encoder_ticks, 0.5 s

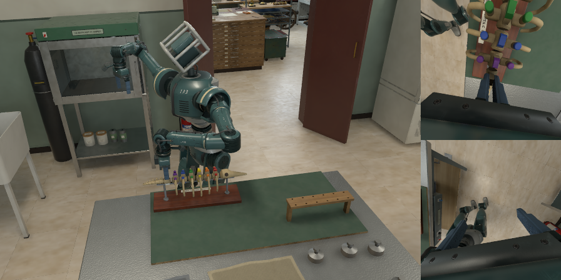R joints 0 119 33 122 -48 98 -136, 289 -300 415, 0 0 -100, 0 -100 0, 110. L joints 78 65 -81 118 85 -90 -159, 394 275 169, -1 -1 -100, 52 85 -1, 9. Torso joints 491. Base. Camera 1019 1435 1079, -53 -69 -49, -78 62 -3
2046,3399,2426,3438,1502,3168,504,110,2935,2787,1121,3387,3015,1021,236,9,491,0,0,2048

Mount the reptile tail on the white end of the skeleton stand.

2046,3399,2426,3438,1502,3168,504,110,2938,2787,1123,3387,3018,1017,236,28,491,0,0,2048
